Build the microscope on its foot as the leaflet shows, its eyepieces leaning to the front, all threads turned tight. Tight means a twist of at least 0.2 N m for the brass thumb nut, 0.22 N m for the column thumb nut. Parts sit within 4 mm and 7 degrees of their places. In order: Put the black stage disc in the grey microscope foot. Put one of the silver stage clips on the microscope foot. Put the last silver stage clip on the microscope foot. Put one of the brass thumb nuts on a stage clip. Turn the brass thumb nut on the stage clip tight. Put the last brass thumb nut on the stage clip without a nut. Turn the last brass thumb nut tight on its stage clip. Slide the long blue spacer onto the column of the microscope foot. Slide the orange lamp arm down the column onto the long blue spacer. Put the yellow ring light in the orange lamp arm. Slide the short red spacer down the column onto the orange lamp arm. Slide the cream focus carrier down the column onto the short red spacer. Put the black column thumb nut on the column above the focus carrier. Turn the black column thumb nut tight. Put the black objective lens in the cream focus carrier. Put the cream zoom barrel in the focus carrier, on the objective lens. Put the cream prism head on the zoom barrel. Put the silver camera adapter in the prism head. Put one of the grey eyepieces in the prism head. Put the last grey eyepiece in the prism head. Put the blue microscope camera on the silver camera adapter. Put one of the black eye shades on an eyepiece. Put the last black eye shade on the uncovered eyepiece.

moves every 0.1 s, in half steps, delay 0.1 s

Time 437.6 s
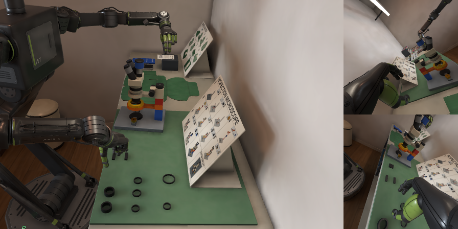C533 R457672424500600500542500591051t515514624i523580625m506580625r490540566l479539560e382603381 L501628597511586451482550584051t515486624i524420625m506420625r490459566l479461559e423599628

R489564432498516500500
R493554461500508500500
R495536485500504500500
R499514496
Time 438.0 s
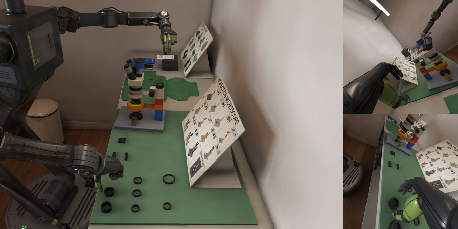C533 R456682416500600500547500588051t515514624i523580625m506580625r490540566l479539560e379607381 L501628597511586451482550584051t515486624i524420625m506420625r490459566l479461559e423599628

hold
hold
hold
R502516500500500498500
R506534499
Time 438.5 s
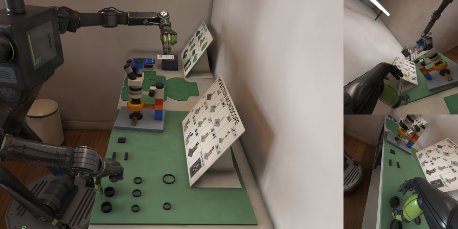C533 R457682416500600500547500588051t515514624i523580625m506580625r490540566l479539560e380608382 L501628597511586451482550584051t515486624i524420625m506420625r490459566l479461559e423599628

R504538501e514516509
R500530500e513510507
R500516500
hold
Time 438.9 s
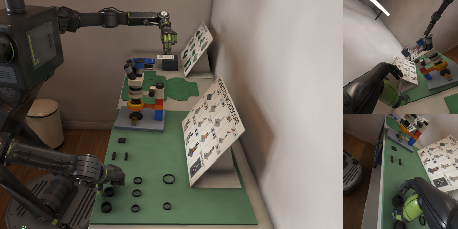C533 R458690416500600500547500588051t515514624i523580625m506580625r490540566l479539560e382610383 L501628597511586451482550584051t515486624i524420625m506420625r490459566l479461559e423599628

hold
Rt500506500i500494500m500494500
Rt500512500i500488500m500488500
Rt500512500i500488500m500488500
